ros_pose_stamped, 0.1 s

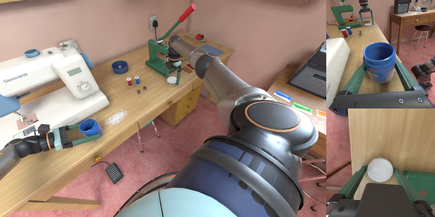R 521 -541 775, -1 1 -100, 100 0 -1, 80. L 507 -18 788, -16 -92 -37, -99 17 0, 68. Camera 95 -52 1284, 45 -43 -78, -69 -72 0
right_pose: {position: {x: 0.5213, y: -0.5410, z: 0.7746}, orientation: {x: -0.707, y: -0.707, z: -0.003, w: 0.006}}
right_gripper: {position: 0.0800}
left_pose: {position: {x: 0.5066, y: -0.0176, z: 0.7884}, orientation: {x: 0.533, y: -0.632, z: 0.363, w: 0.430}}
left_gripper: {position: 0.0680}

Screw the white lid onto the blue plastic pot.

right_pose: {position: {x: 0.5217, y: -0.5418, z: 0.7724}, orientation: {x: -0.707, y: -0.707, z: -0.003, w: 0.006}}
left_pose: {position: {x: 0.5067, y: -0.0176, z: 0.7886}, orientation: {x: 0.533, y: -0.632, z: 0.362, w: 0.431}}
left_gripper: {position: 0.0583}
